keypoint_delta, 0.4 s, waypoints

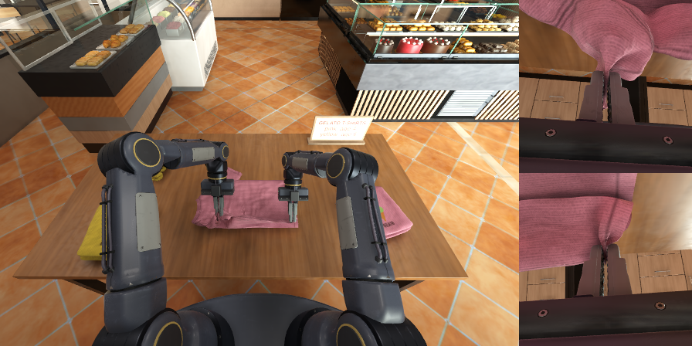R 128 731 404, 0 71 -70, 100 0 0, 4. L -147 675 399, 0 81 -58, 100 0 0, 4. Base. Head 0 49. Camera 1593, 0 75 66, 100 0 0

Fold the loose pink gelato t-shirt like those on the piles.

R499518514506489490497488490 L500537536504493491495493491 B500500500 E501500
